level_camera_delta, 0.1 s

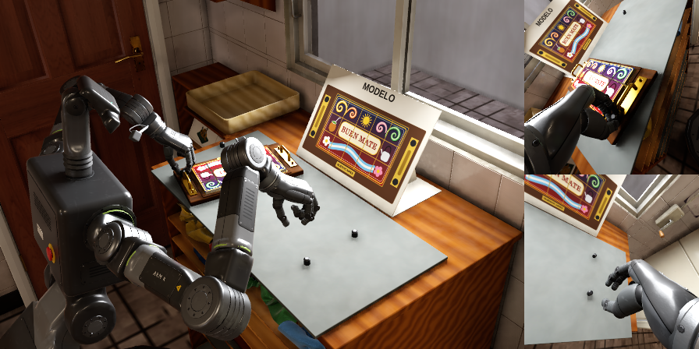R 21 776 1002, 0 100 1, 96 0 27, 24, tips 15 27 124, 24 66 125, 6 67 125, -10 40 66, -22 39 59. L -296 885 1404, 1 100 0, -100 1 9, 3, tips 14 -37 124, 25 -59 125, 6 -51 124, -10 -43 56, -22 -42 51. Base. Camera 1811, -4 54 84, 100 7 0

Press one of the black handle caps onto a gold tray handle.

R500500500500500500499t500500500i500500500m500500500r500500500l500500500 L500506499500500501497t504479492i497511496m500503498r500499500l500500500 B500500500
